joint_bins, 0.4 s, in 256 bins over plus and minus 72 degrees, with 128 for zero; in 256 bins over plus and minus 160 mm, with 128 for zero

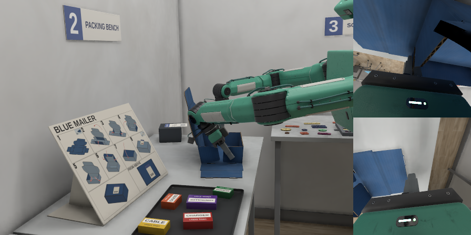R joints 74 61 -80 100 81 -87 40, 578 -374 36, 1 -1 -100, -1 -100 1, 0. L joints 83 15 -96 71 -65 99 -124, 561 41 36, -56 0 -83, -1 -100 0, 2. Torso joints 514. Base. Camera 641 1388 449, 9 -98 -19, -100 -9 -4

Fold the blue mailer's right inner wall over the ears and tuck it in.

128 127 128 127 128 128 128 0 128 128 128 128 128 128 128 1 128 128 128 128
